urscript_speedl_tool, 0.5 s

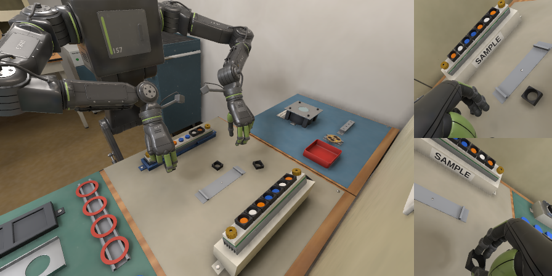R -119 446 447, 0 100 1, 46 1 -89, 19, tips 15 32 123, 23 65 126, 5 67 126, -10 43 56, -22 42 51. L 109 435 568, 0 100 0, -43 0 90, 40, tips 15 -19 124, 24 -74 125, 6 -74 125, -10 -41 66, -21 -39 59. Base. Camera 520, 1 61 79, 100 -1 0

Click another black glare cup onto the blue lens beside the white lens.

speedl(in_tool([0.053, -0.193, -0.012, 0.00, -0.01, -0.40]), a=5) # right
rq_move(244) # right
set_thumb([0.000, 0.000, 0.000]) # right
set_index([0.000, 0.000, 0.000]) # right
set_middle([0.000, 0.000, 0.000]) # right
set_ring([0.000, 0.000, 0.000]) # right
set_little([0.000, 0.000, 0.000]) # right
speedl(in_tool([-0.093, -0.164, 0.049, 0.01, 0.00, 0.33]), a=5) # left
rq_move(147) # left
set_thumb([0.000, 0.000, 0.000]) # left
set_index([0.000, 0.000, 0.000]) # left
set_middle([0.000, 0.000, 0.000]) # left
set_ring([0.000, 0.002, 0.001]) # left
set_little([0.000, 0.000, 0.000]) # left
set_base([0.000, 0.000, 0.000])
